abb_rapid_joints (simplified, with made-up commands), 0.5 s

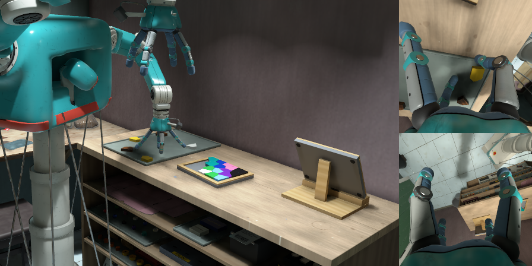R joints 108 59 -81 69 -69 105 125, 523 -294 504, 0 0 -100, 0 100 0, 126, tips 0 -73 123, 72 0 123, 0 72 123, -72 0 123. L joints -14 81 -31 130 -128 64 -11, 196 422 58, 1 0 -100, 53 -85 0, 47, tips 0 30 123, 93 0 111, 0 -30 123, -91 0 113. Torso joints 580. Base. Camera 985 -1274 676, -33 90 -28, 93 36 5
T_ROB_R: MoveAbsJ [107.8,58.8,-81.0,68.7,-69.2,104.8,124.5], v10, fine, tool0;
T_ROB_R: g_MoveTo 126.1;
T_ROB_R: Set_thumb [0.0,-72.6,123.2];
T_ROB_R: Set_index [72.4,0.0,123.3];
T_ROB_R: Set_middle [0.0,72.4,123.3];
T_ROB_R: Set_ring [-72.4,0.0,123.3];
T_ROB_L: MoveAbsJ [-13.6,81.1,-31.0,130.3,-128.4,63.9,-11.4], v10, fine, tool0;
T_ROB_L: g_MoveTo 46.9;
T_ROB_L: Set_thumb [0.0,30.2,123.1];
T_ROB_L: Set_index [93.0,0.0,111.4];
T_ROB_L: Set_middle [0.0,-30.1,123.2];
T_ROB_L: Set_ring [-90.6,0.0,113.3];
Set_torso [579.6];
Set_base [0.0,0.0,0.0];

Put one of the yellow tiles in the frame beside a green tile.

T_ROB_L: MoveAbsJ [-12.9,84.4,-41.6,135.5,-137.7,59.4,-43.8], v100, fine, tool0;
T_ROB_L: g_MoveTo 46.6;
T_ROB_L: Set_thumb [0.0,30.3,123.1];
T_ROB_L: Set_index [95.9,0.0,108.5];
T_ROB_L: Set_middle [0.0,-30.0,123.2];
T_ROB_L: Set_ring [-93.8,0.0,110.6];
Set_base [0.0,0.1,0.0];
